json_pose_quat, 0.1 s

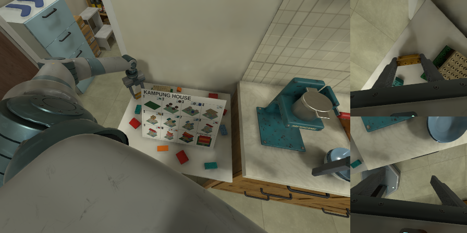R 443 -359 311, 0 0 -100, 0 -100 0, 128. L 515 619 31, 0 0 -100, 94 -33 0, 63. Base. Head 34 58. Camera 111 39 800, 43 30 -85, 56 -83 0
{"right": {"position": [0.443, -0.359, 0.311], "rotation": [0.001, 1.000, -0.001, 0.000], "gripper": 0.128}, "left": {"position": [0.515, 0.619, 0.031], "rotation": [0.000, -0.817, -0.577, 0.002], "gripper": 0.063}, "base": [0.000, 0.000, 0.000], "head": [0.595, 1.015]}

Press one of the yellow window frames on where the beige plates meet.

{"right": {"rotation": [0.000, 1.000, -0.001, 0.000]}, "left": {"position": [0.522, 0.612, 0.054], "rotation": [0.000, -0.833, -0.553, 0.002], "gripper": 0.053}}
